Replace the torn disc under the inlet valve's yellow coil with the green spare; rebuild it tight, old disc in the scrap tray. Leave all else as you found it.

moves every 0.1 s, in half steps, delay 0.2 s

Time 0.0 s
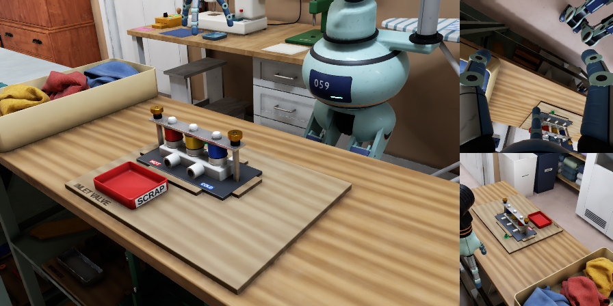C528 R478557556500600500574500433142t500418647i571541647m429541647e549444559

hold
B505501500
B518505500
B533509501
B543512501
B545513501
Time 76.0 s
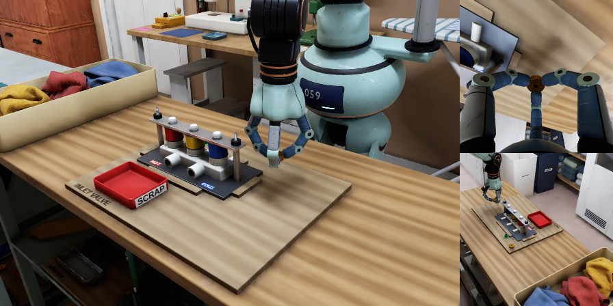C528 R520592408500600501563501422020t500481632i516508632m484509631e543482475

R503538500500556500500
R501532501500532500500
R500524500499514501500
R500518500t500504498i494495495m505496496
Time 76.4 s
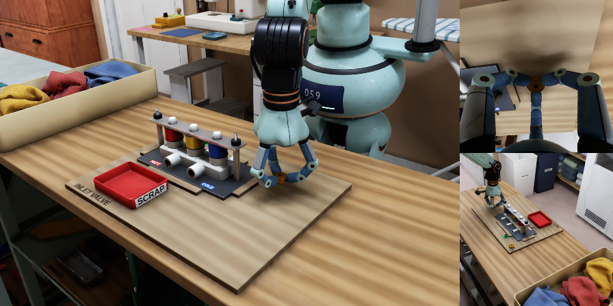C528 R521601407501600501519501402020t500481632i516508632m484509631e543486473

R500510500
Ri494495496
Rm505496497
hold
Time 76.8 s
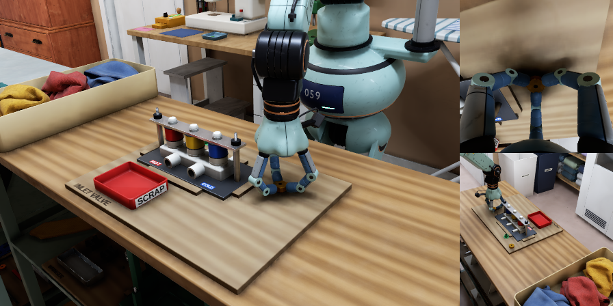C528 R521605407500600500513500401021t500481632i516508632m484508631e542488472

Rt500504498i495496497m504497497
Rt500501499i498499499m501499499
Rt500499500i501500500m499501500
R500500500500498500500t500497500i503502500m497502500
Rt500495500i504502500m496503500
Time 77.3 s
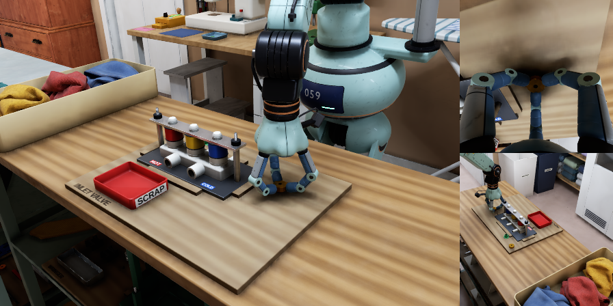C528 R521605407500600500513500401022t500480632i517508632m484508631e542488472

Rt500494500i505504500m495503500
Rt500496501m496503501
Rt500499500
R500496500
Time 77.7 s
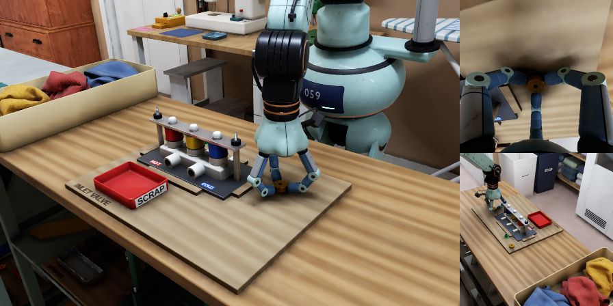C528 R521605407500600500514500401034t500474632i522512632m479512632e542488472

R500480500
R499456501t500506500i496498500m504498500
R493428505500498500500
R486408509500494500500
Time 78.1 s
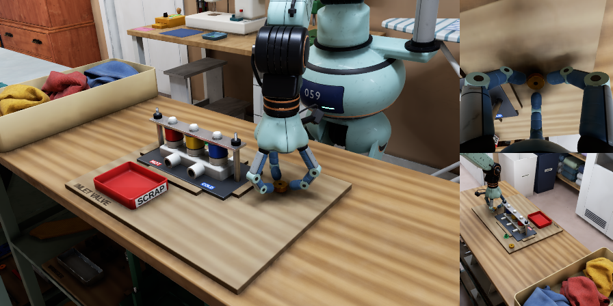C528 R521600407500600500514500401034t500475632i522513632m478513632e543485473

R470402519500490500500t500499500i499500500m501500500
R453410528501490499500t500501499i496498498m504498498
R434430537501488499500t500499500i498499500m501499500
R418452547500488500500t500503498i495497497m505497497
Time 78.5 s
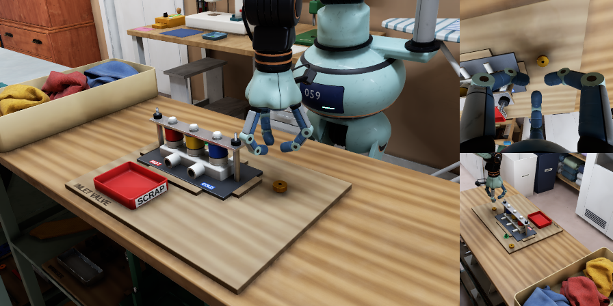C528 R514580411500600500520500402026t500479632i519511632m482511632e542474481

R408476554500488500500t500499501i501501501m499500501
R407494556501490501500t500503499i497498499m503498499
R409508553501490501500t500499501i502501502m498501502
R418512550501490501500t500500501
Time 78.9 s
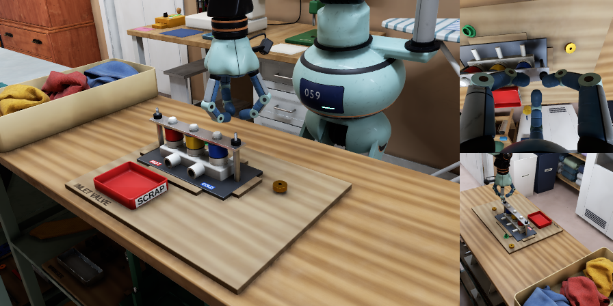C528 R495574422500600500529500404022t500480632i516510631m484509631e535471489

R434510540500492500500
R455508526500494500500
R477506514
hold
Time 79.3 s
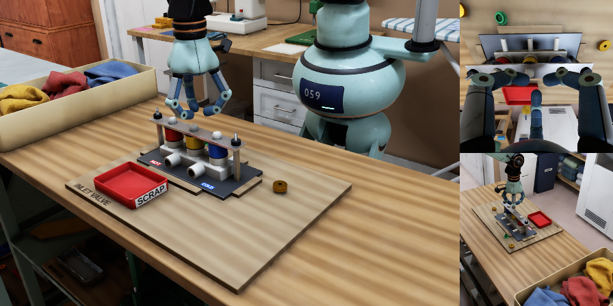C528 R481576431501600500535499406024t500480633i517510632m483510632e528473492

hold
hold
hold
R501516501
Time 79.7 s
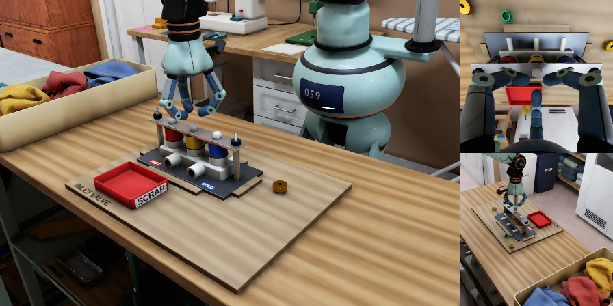C528 R480576431500600500535500406024t500480633i517510632m483510632e528473492

R503534503501498501500
R501538501
R501530499
R501518501
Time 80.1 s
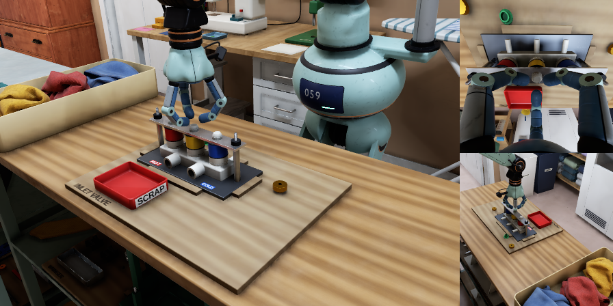C528 R480582432500600501536501407024t500480633i517510632m483510632e527475490

hold
hold
Rt500505500i496498500m504498500
hold
Rt500505500i496498500m504498500
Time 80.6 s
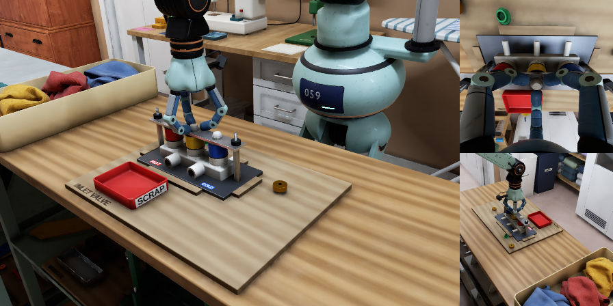C528 R480584432500600501536501407024t500480633i517510632m483510632e526476490

Rt500504500i496497500m504498500
Rt500499500i496497500m500499500
Rt500502498i496498497m504497497
Rt500508494i489494491m512493491
Rt500511492i487493488m515492488
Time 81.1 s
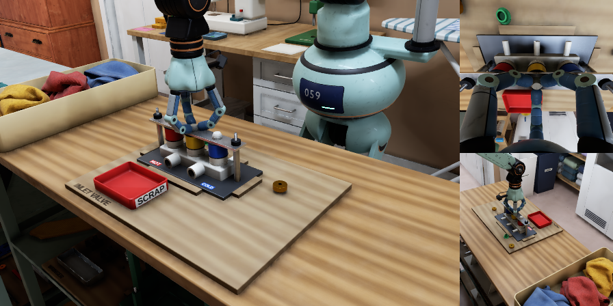C528 R480584432500600501536501407014t500485632i512507632m487507632e526476490

Rt500509494i489494491m513493491
Ri488493491
Rt500510494m514493490
Ri487493490
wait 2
R499488499
R499474499497500500500
R500466500t500510493i486492489m515491488
R501464501t500509493i487492490m514492489
